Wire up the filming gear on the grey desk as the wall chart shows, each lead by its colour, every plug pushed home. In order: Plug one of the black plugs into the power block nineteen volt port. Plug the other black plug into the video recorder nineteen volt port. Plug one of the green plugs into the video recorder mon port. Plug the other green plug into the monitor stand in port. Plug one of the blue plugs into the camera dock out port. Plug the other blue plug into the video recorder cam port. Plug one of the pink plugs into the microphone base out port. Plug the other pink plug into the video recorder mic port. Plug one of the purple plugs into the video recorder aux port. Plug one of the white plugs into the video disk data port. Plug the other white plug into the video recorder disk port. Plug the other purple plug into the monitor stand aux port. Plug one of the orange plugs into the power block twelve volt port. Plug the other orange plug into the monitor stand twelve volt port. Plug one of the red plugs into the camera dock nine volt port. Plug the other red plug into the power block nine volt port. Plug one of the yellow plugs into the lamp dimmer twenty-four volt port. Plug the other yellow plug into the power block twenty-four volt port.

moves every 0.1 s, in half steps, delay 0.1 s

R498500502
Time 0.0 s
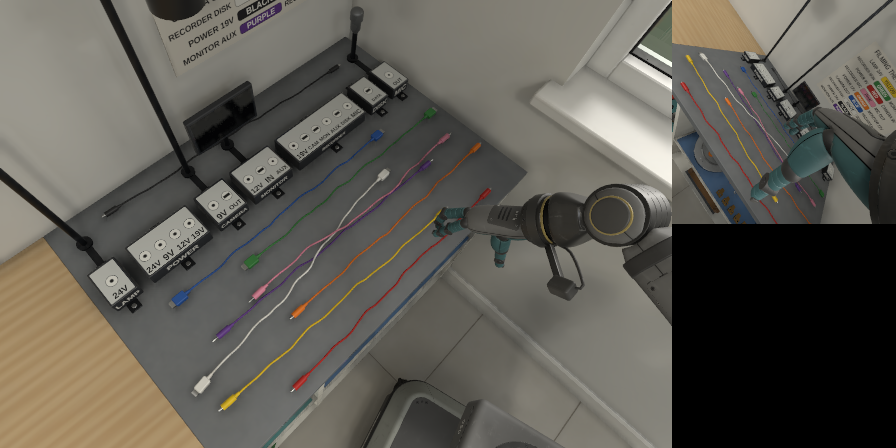C564 R555642313500600500414500552081t513490603i518589604m503590605e604597228

B504502496
B514507486
B529514472
B542521459
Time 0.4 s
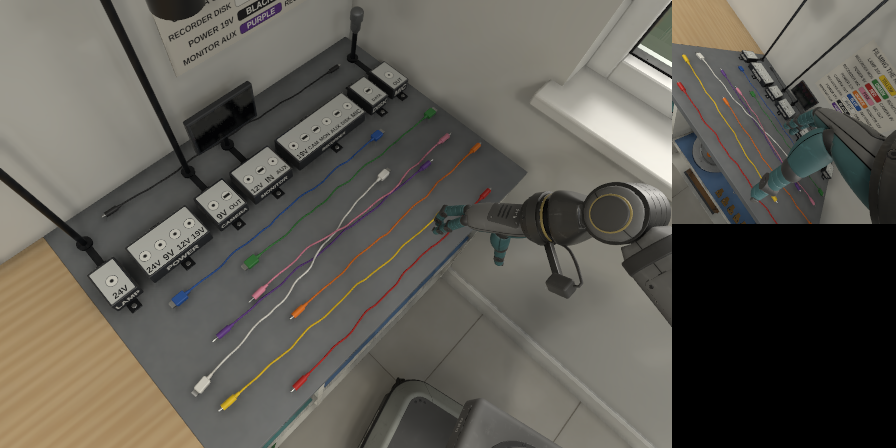C564 R554642314499600500416499554081t513490603i518589604m503590605e602597228

B552525450
R498500500 B556526445
B555525445
B549523451
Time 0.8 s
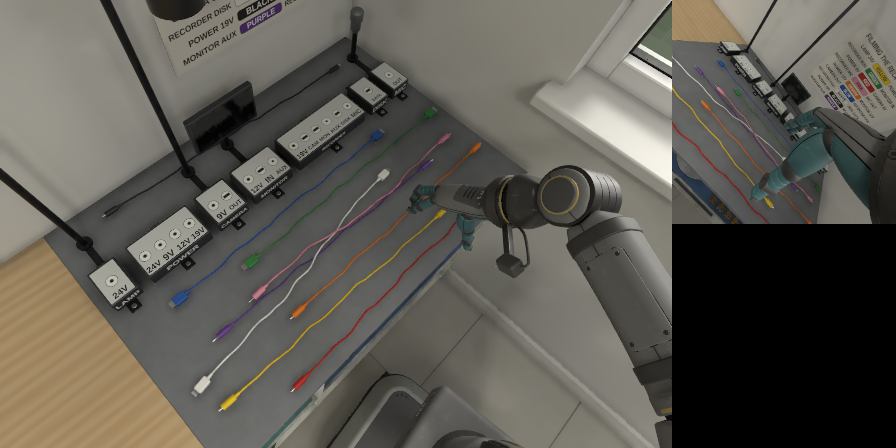C564 R544642322500600500424500565081t513490603i518589604m503590605e582597230

B540519461
B527513474
hold
hold
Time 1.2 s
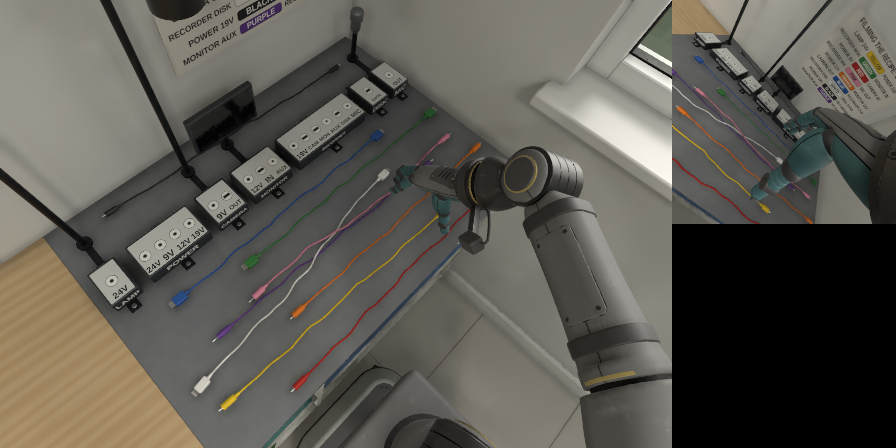C564 R538642329500600500430500572081t513490603i518589604m503590605e565597234

hold
hold
hold
hold
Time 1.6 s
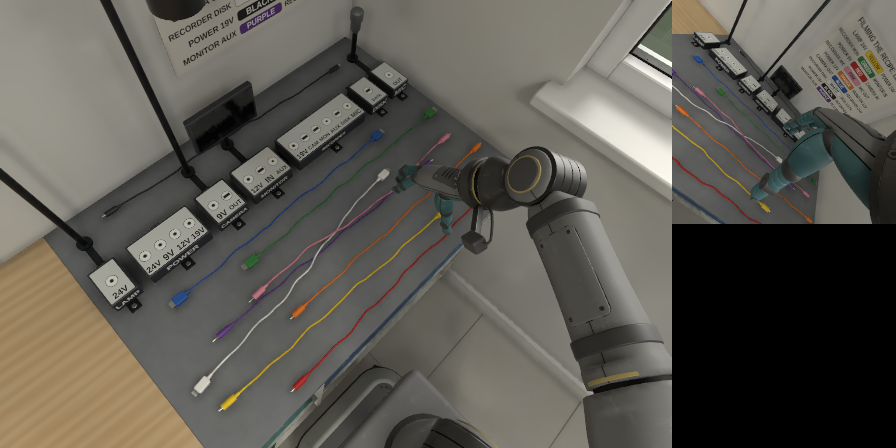C564 R539642329500600500430500572081t513490603i518589604m503590605e564597234

hold
B501500500
B507500500
B513500500
B514500500
hold
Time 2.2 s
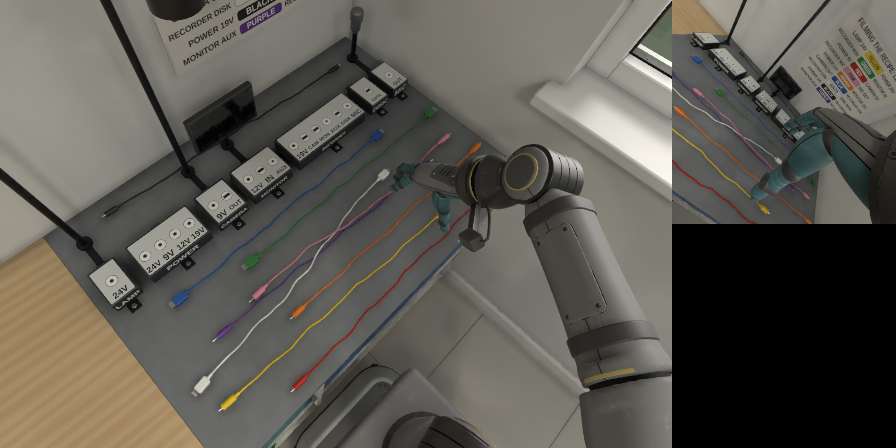C564 R537642330500600500430500572081t513490603i518589604m503590605e563597236

hold
hold
Rt516498499i501512494m500514497
Rt519498498i502511495m500517495
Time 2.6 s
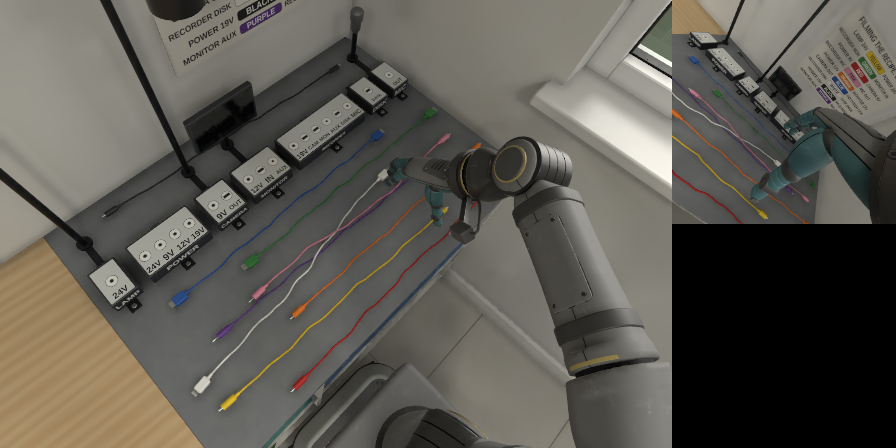C564 R536642332500600500430500572081t513490603i518589604m503590605e561597237

Rt519499498m500516495
Rt518500497i502508495m500511496
Rt513500497i501509494m500506498
Rt514500496i501509494
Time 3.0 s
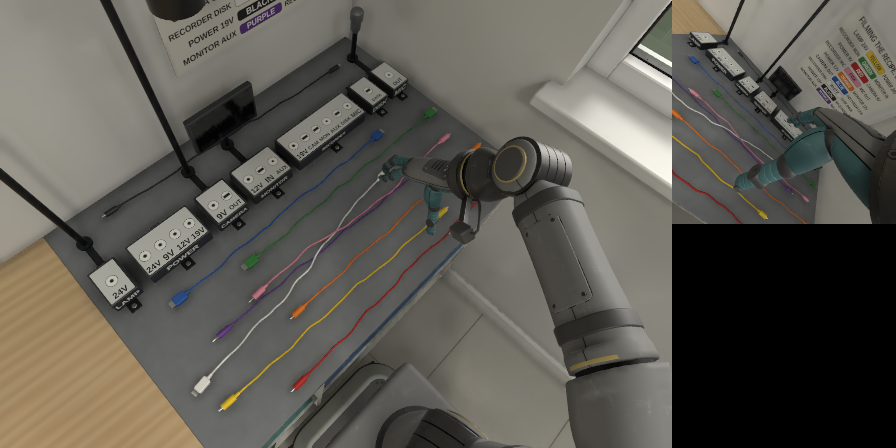C564 R535642332500600500430500572081t534488601i520600599m503608600e561597237

Rt516501494i501508494
Rt515501494i501508494
Rt515502493i501508494
Rt514503493i501507494
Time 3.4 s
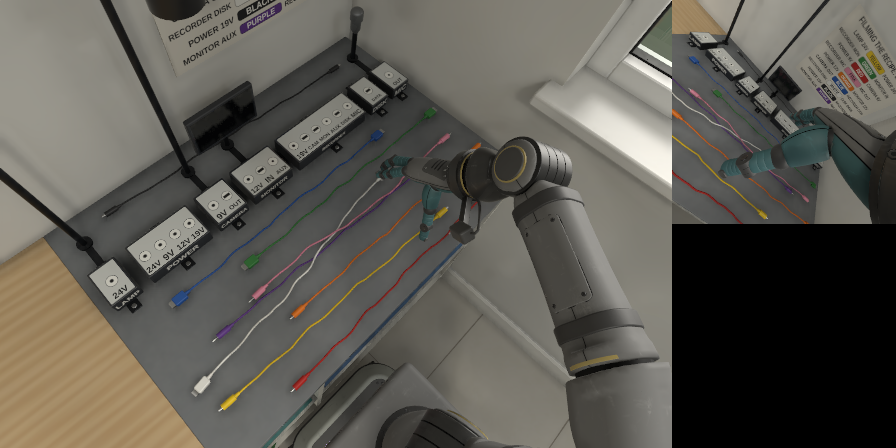C564 R535642332500600500430500572081t553489595i521607595m503611599e561597237

Rt513503492i501507493
Rt513503492
Rt512504491i500503497
Rt511503492
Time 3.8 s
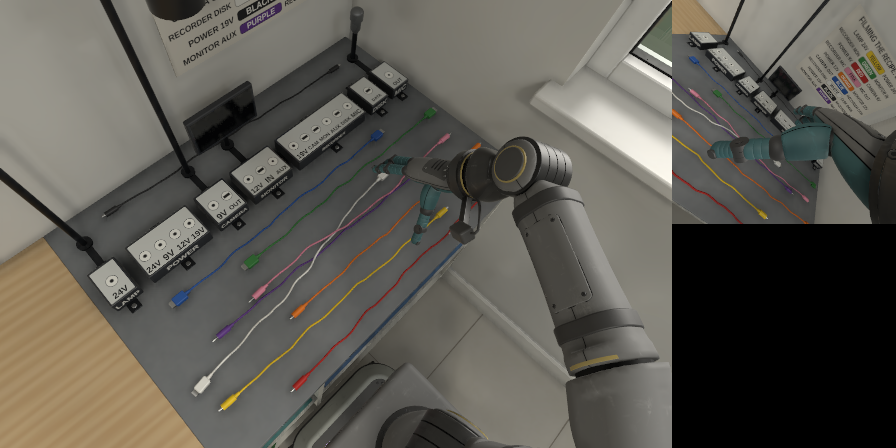C564 R535642332500600500430500572081t569492586i522615587m503611599e561597237

Rt511504490
Rt510504490
R498500504t511505488
Rt510506488
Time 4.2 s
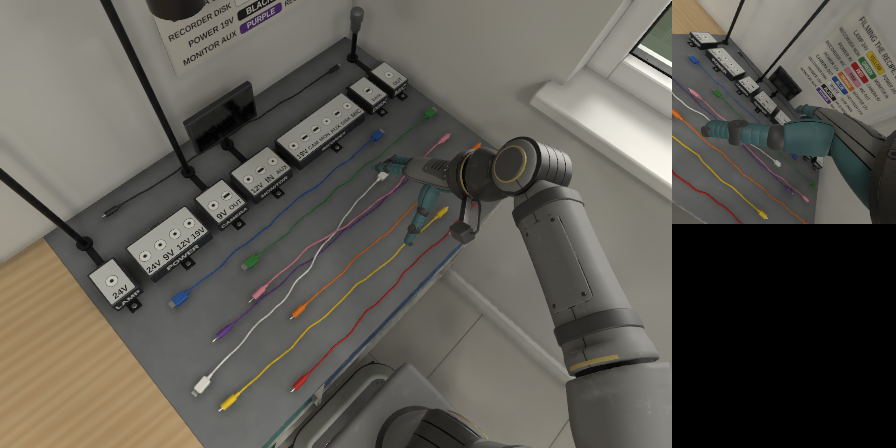C564 R535642332500600500430500572081t583496575i522617586m503611599e561597237

Rt509506487
Rt509507485
Rt508507485
Rt506507486
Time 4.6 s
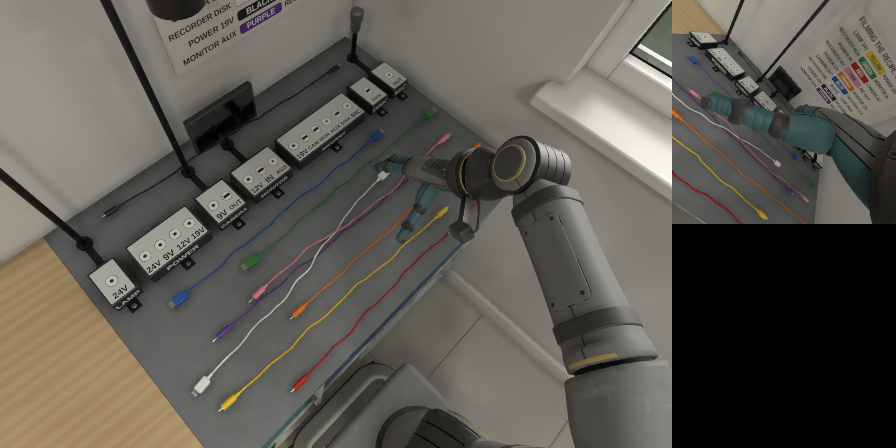C564 R535642332500600500430500572081t595503559i522617586m503611599e561597237

Rt505508484
Rt504507485
R490504501t503505489
R474510502500498504500
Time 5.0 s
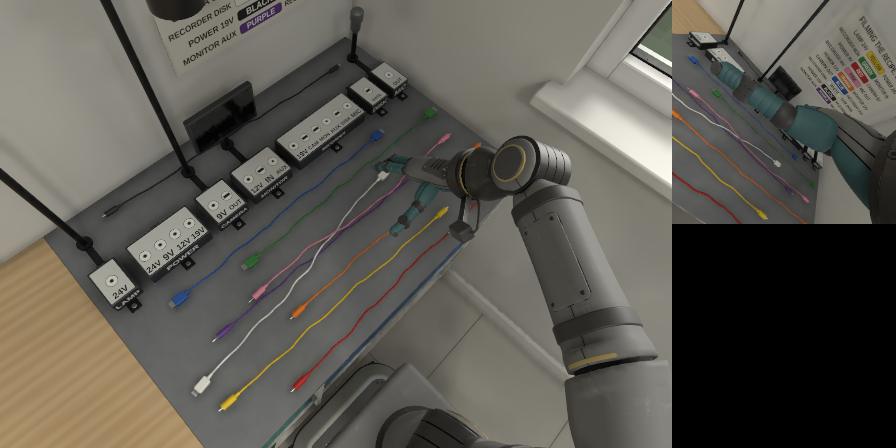C564 R535642332500600500430500572081t602513540i522617586m503611599e561597237

R452520502500494506500
R428530502497490510500
R406542503497488514500
R386550501497484518500
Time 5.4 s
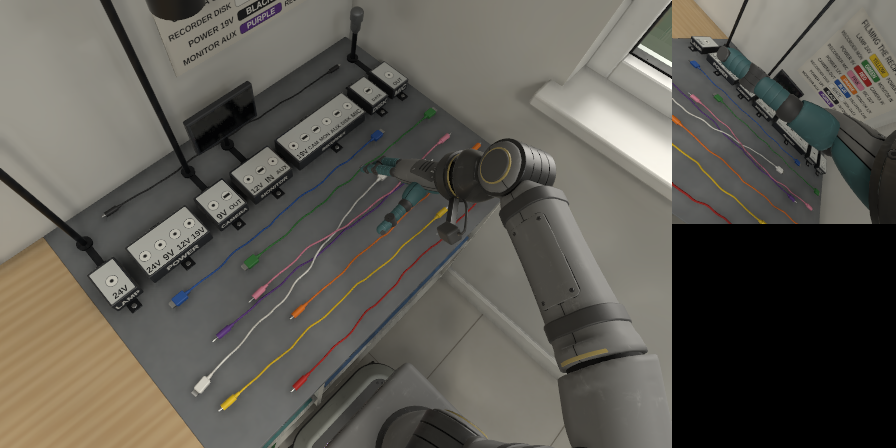C564 R530644332498600500429498570081t604515535i522616586m503611599e561597239

R373556502496482522500
R365560501494480526500
R363562501492480529500
R361562501491480533500
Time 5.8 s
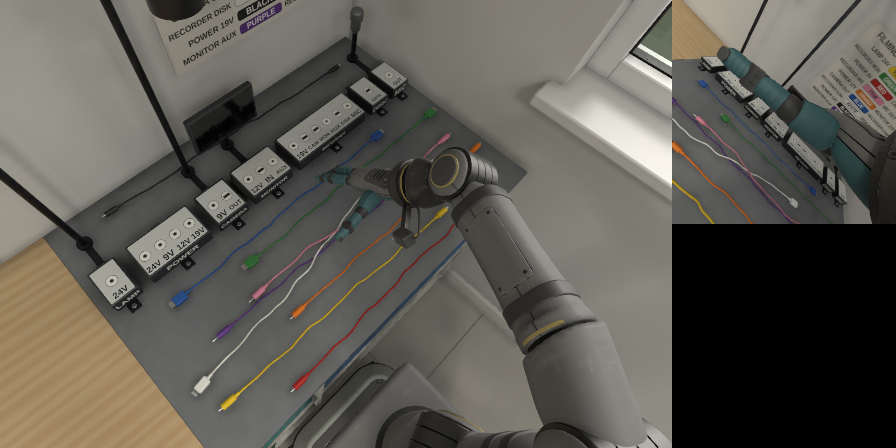C564 R512652332488599497423493564081t604515535i522616586m503611599e556595244

R363560503493482534500
R363560505493486536500
R363560507493492534500
R361562507493498532500
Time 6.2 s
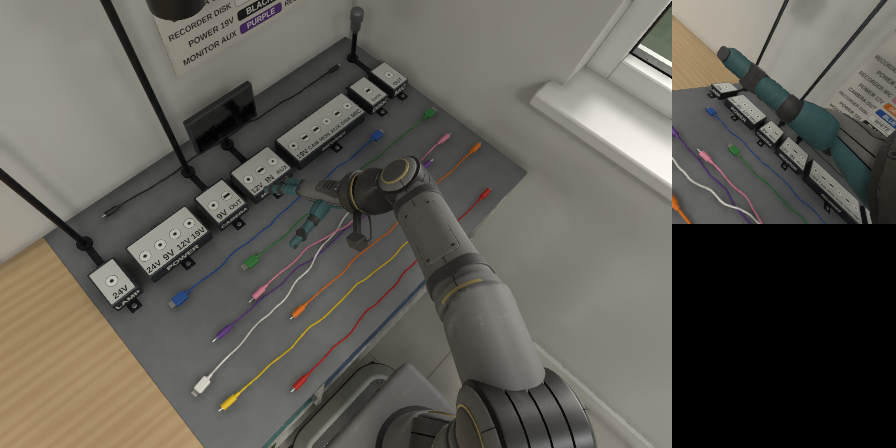C564 R491661332473596490419483556081t604515535i521616586m503611599e538595252

R361562505496506526500
R361564503496514522500
R361562501497522516500
R362562499499526512500
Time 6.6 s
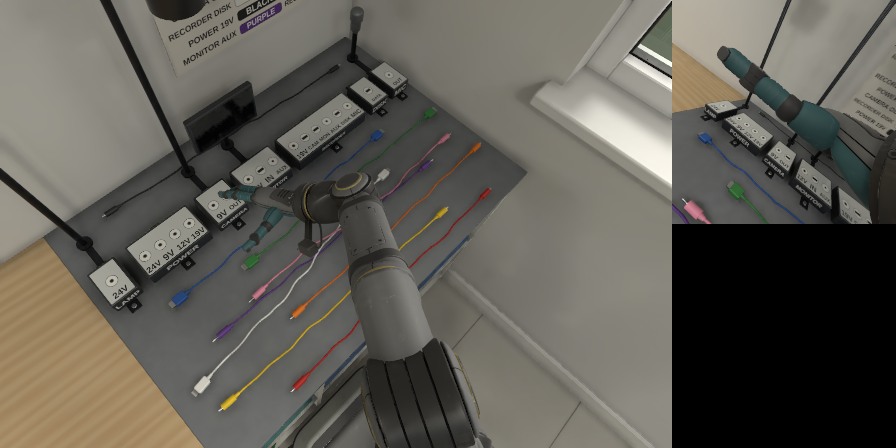C564 R469670333460591487423473557081t604515535i521616586m503611599e520600258

R360562499499530508500
R358562497502530504500
R358562497502530502500e417554485
R358562497504528500500
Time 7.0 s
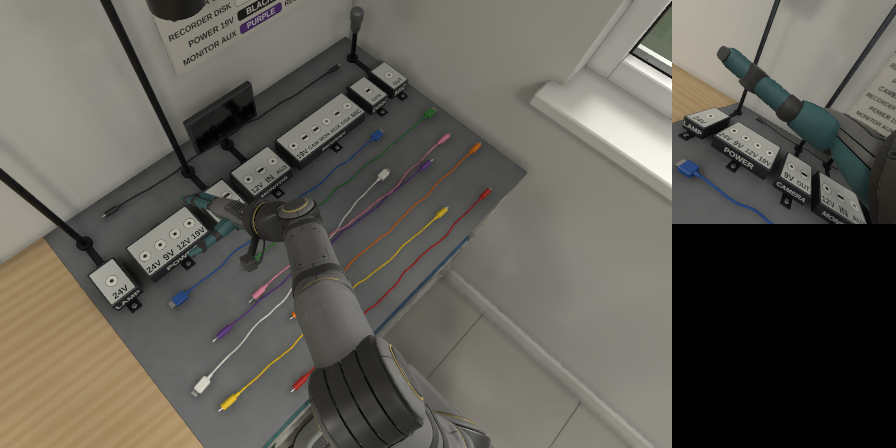C564 R448680334454588493433471568081t604515535i521616586m503611599e509606259

R358560499504526498500
R357562503504524498500
R359562511504520498500
R362564523
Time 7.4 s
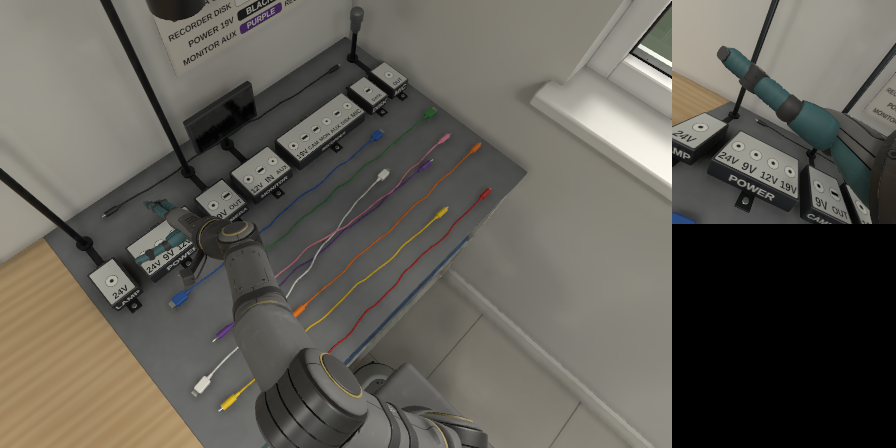C564 R427689334454589500442470576081t604515535i521616586m503611599e497615257

R375562534
R396558546
R420546548
R442534548
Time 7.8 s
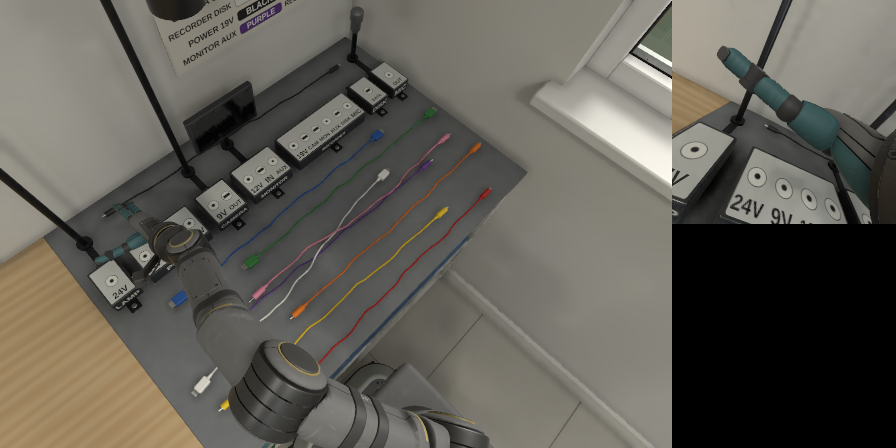C564 R408699338456590503446470578081t604515535i521616586m503611599e488630263

R463520537
R480508526
hold
hold
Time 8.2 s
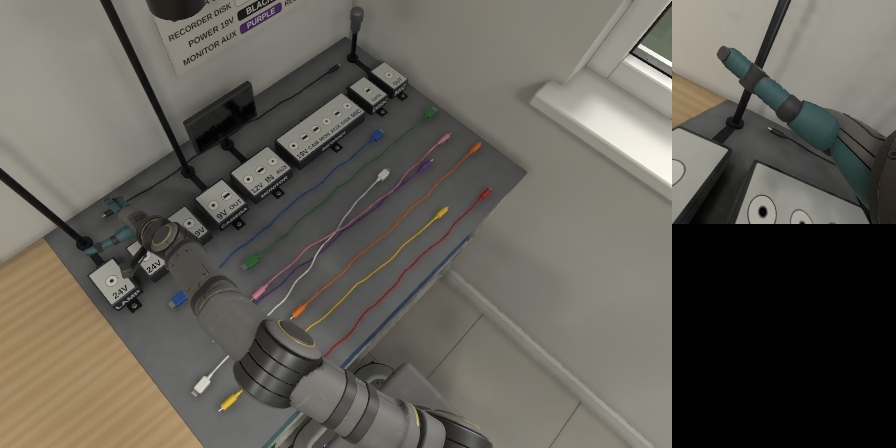C564 R401704344455589504446470579081t604515535i521616586m503611599e487639271

hold
hold
hold
hold
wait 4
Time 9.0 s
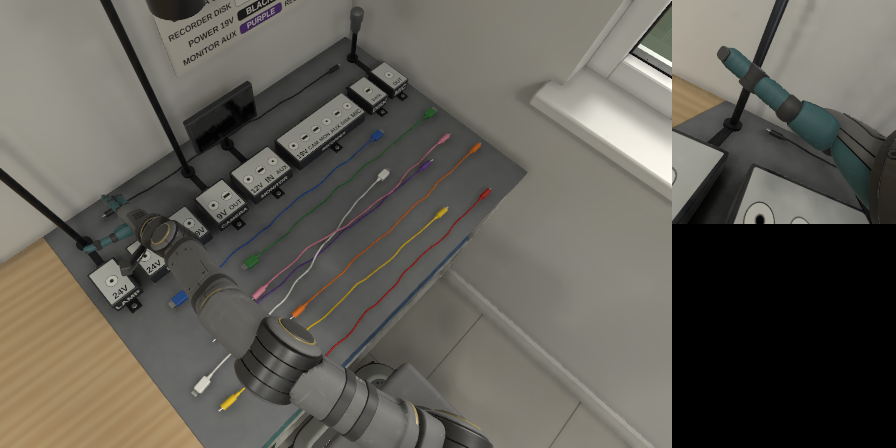C564 R400703345455589504446469579081t604515535i521616586m503611599e487640272

R500498498
hold
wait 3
R498504506
R493512509
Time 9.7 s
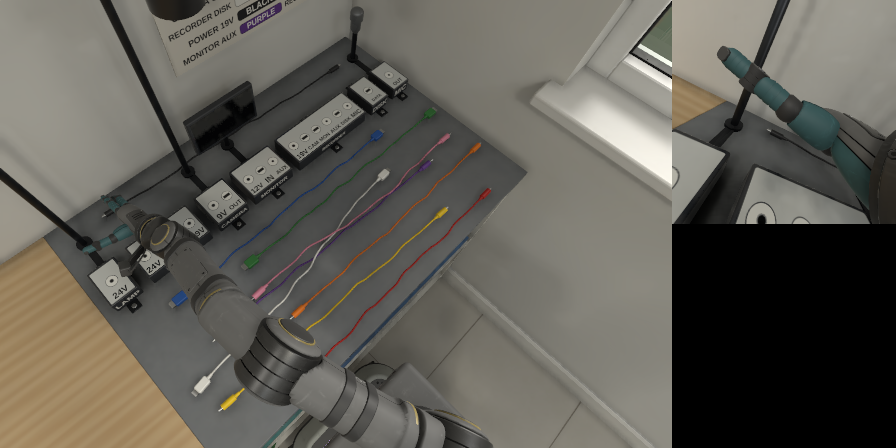C564 R400703345455589504446469579081t604515535i521616586m503611599e487640272

R487520517
R480528521
R476538526498502500500
R474546526
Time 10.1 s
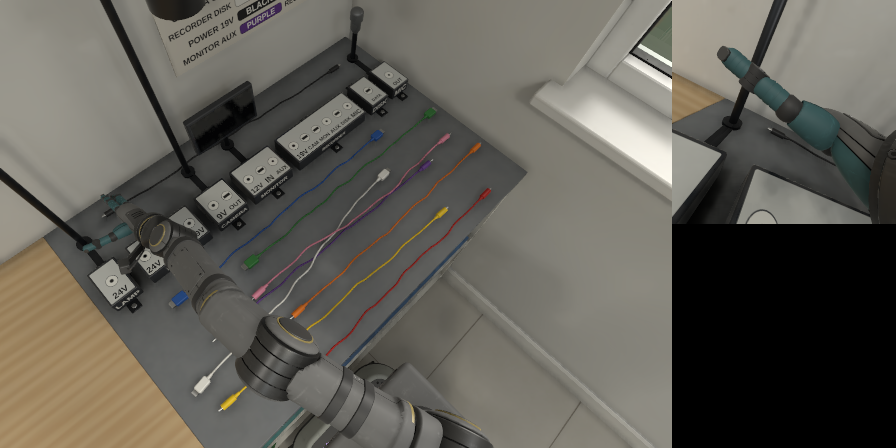C564 R398706347455589504446469579081t604515535i521616586m503611599e487645273

R478548520
R485548511
R492540505
R498528502
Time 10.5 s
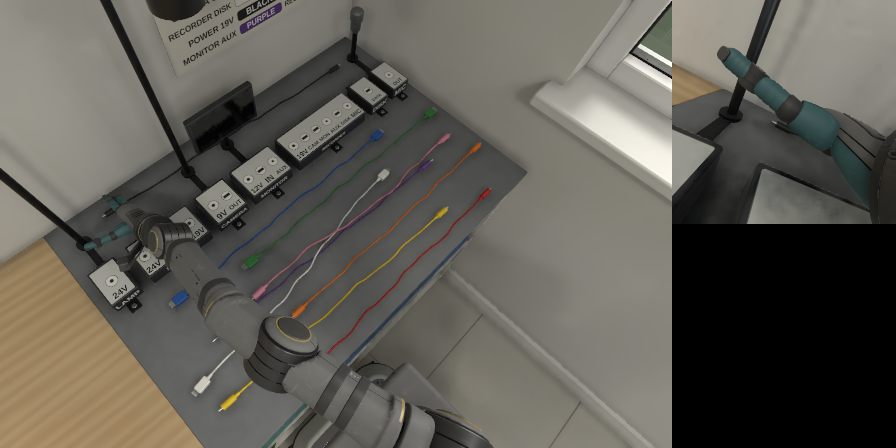C564 R395713350455589504447470579081t604515535i521616586m503611599e487659277

R508514501
R517506489498500500500
R524500480
R524500470498500498500
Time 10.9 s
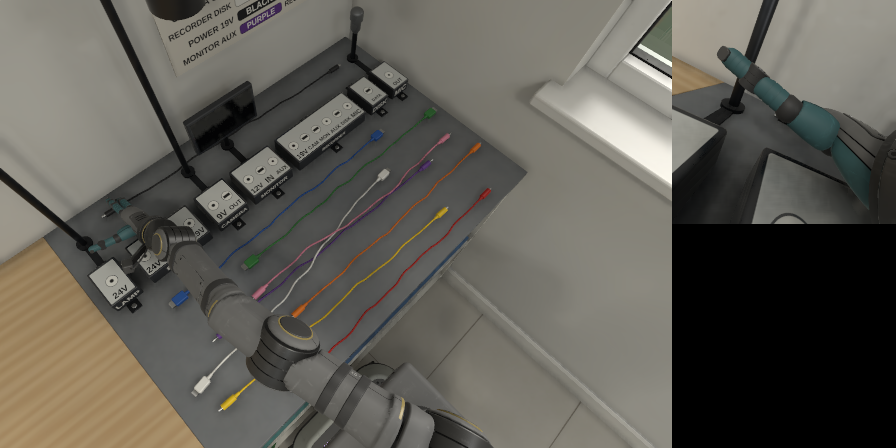C564 R396716350455589504447470579081t604515535i521616586m503611599e487661278

R525500466498500496500
R527500466
R527500466498500494500
R529498468
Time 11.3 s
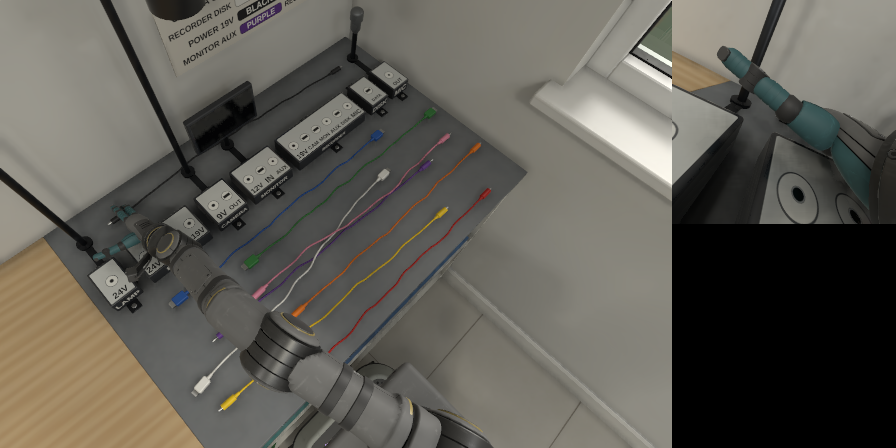C564 R399716345456590503447471580081t604515535i521616586m503611599e487650276

R528498470498500496500
R530496472498500496500
R530496474
R530498474498500496500
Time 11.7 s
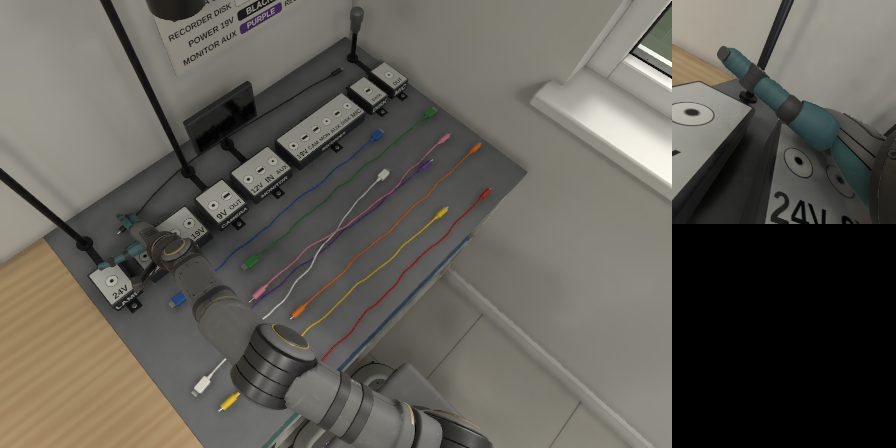C564 R403716340458591502446473580081t604515535i521616586m503611599e486644271

R528496474
R526496476498502496500
R517490485
R508482495498500498500
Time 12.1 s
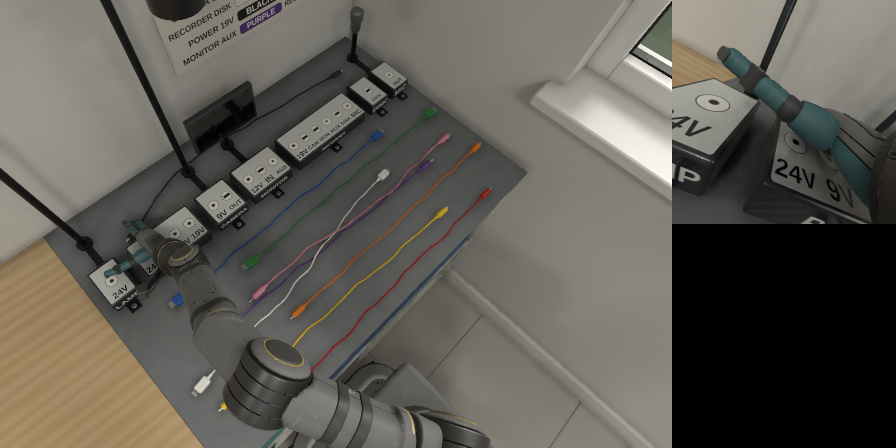C564 R407716336459591502446474580081t604515535i521616586m503611599e484640265

R502464502
R500444502
R500426502
R500418500e546436528
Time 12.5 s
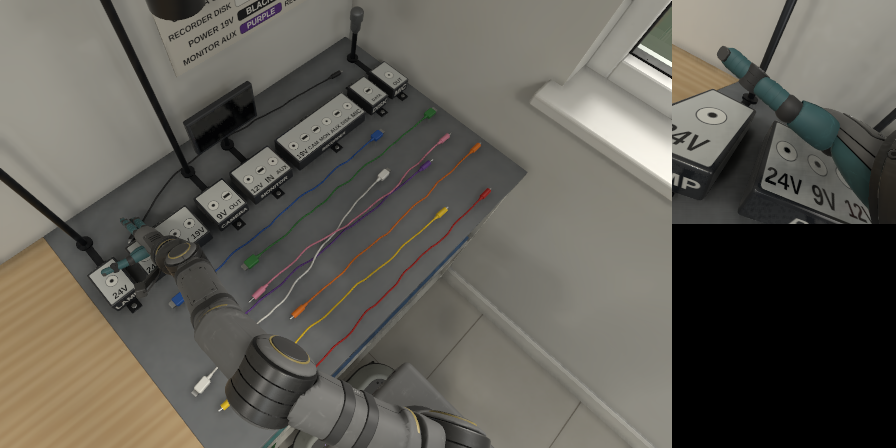C564 R408711336460592501446475580081t604515535i521616586m503611599e486636265

R502434502
R502456500
hold
hold
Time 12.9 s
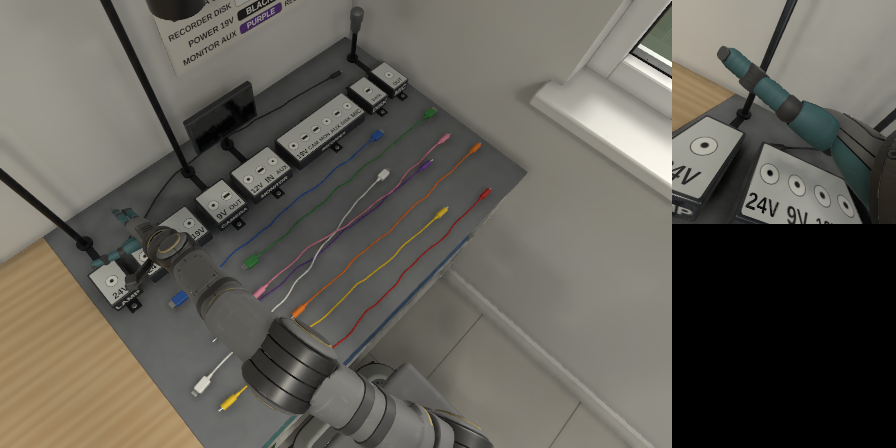C564 R408701336460592501446475580081t604515535i521616586m503611599e492628269

hold
hold
hold
R498496504502498496500
R497490508507494492500
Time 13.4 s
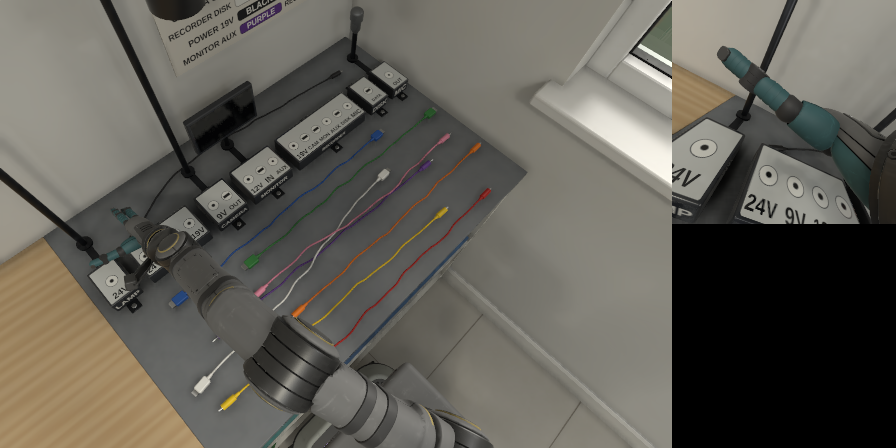C564 R408701336460592501446475580081t604515535i521616586m503611599e492627269

R493486511511488489500
R493484511515482483500
R493484509520476479500
R493482509524472476500
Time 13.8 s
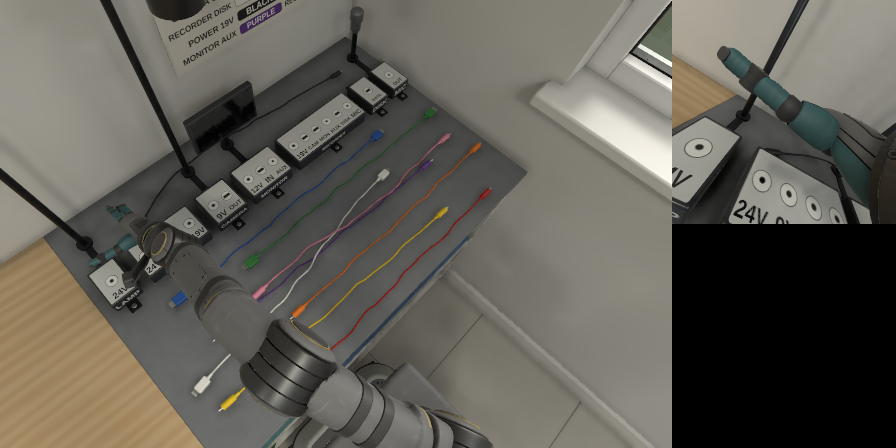C564 R407699338465594504439474575081t604515535i521616586m503611599e491628268

R493482509524470474500
R491482509524468476500
R493482511522470478500
R493482511517474483500
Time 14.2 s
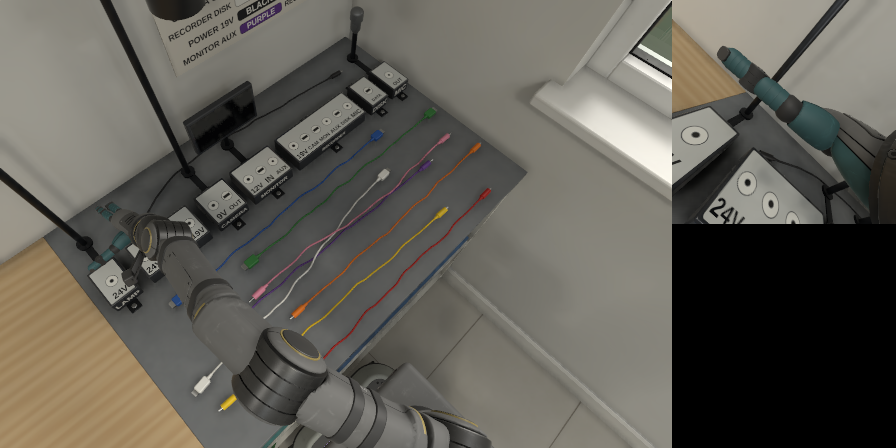C564 R406697339477597511425475562081t604515535i521616586m503611599e489631266

R495484510511482489500
R498492506506490494500
hold
hold
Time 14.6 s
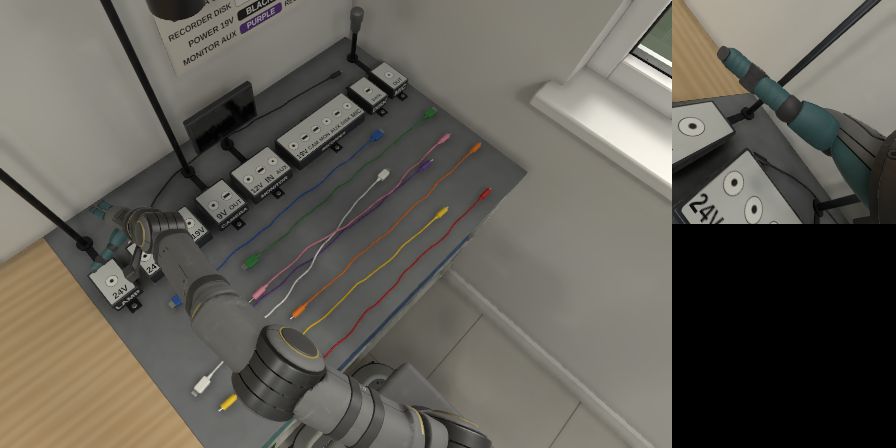C564 R405695340482597515418477552081t604515535i521616586m503611599e488633267

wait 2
Rt500498503i500499501m500499501
Rt491488524i497493507m500481506
Rt474479545i494483513m500449501
Rt450477555i492476515m501432476
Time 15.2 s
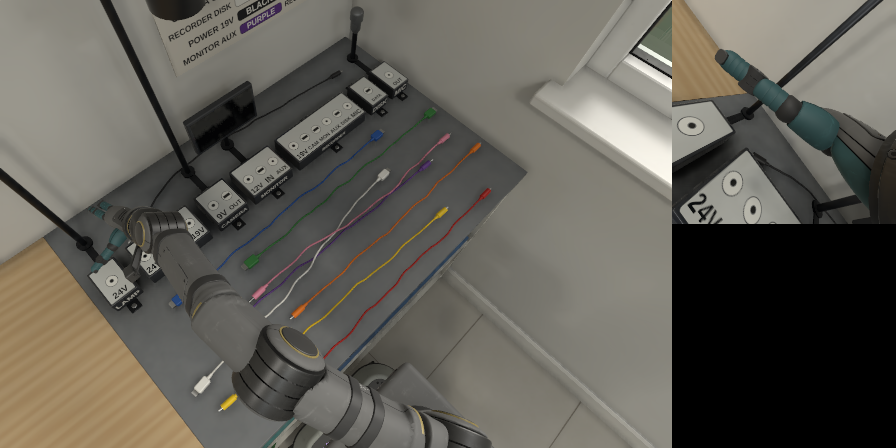C564 R405695341482597515418476552081t602512540i521615588m503607601e488633267

Rt427484547i494479512m502446459
Rt436493527m502474463
hold
Rm500499493
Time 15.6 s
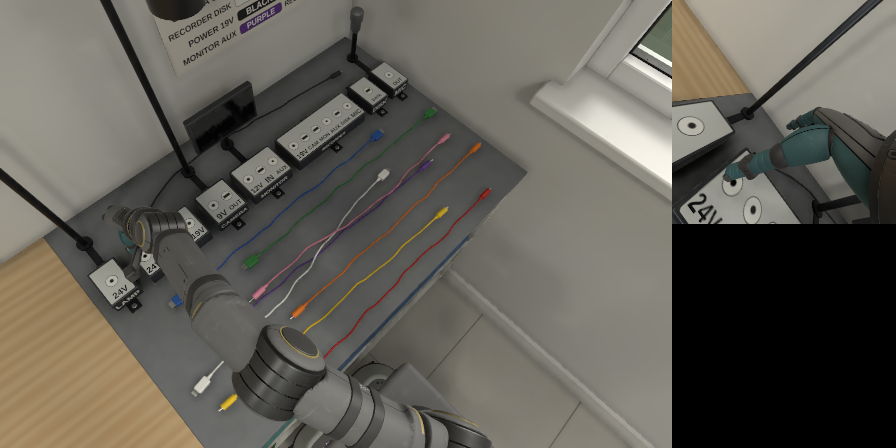C564 R405695341482597515418476552063t534488601i513590603m505538569e488633267

Rt490501500
R500500504502498498500t494506501i500495501
R498504506504494494500t496511501i500489501
R495506510509486489500t499514501i500487501
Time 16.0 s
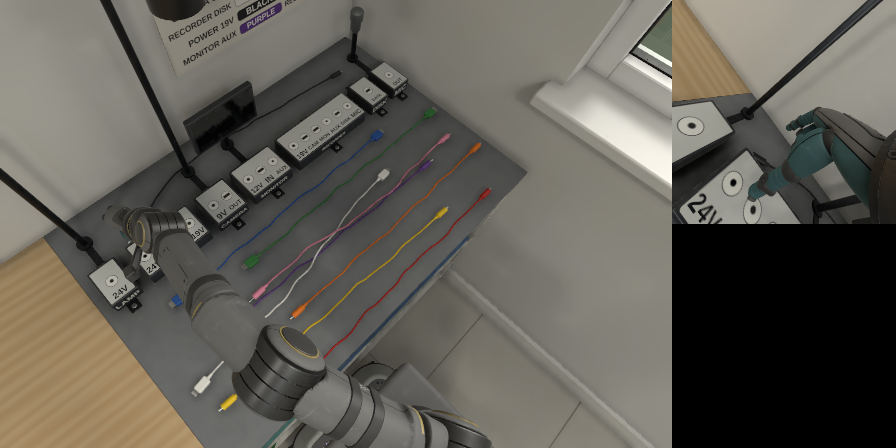C564 R405695341482597516418476552060t514490603i513588604m505537562e488633268

R495510510513480485500t500513500i500486500
R493512509518474479500t500512500i500487500
R493512509522468478500t500513500i500487500
R493512509526466474500t500514500i500487500
